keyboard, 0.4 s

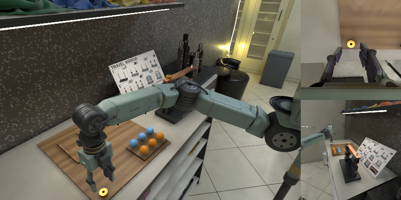R -154 541 407, 1 100 0, 63 -1 78, 50. Base. Camera 625, 1 50 87, 100 -1 0

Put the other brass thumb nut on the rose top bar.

> a1 f6
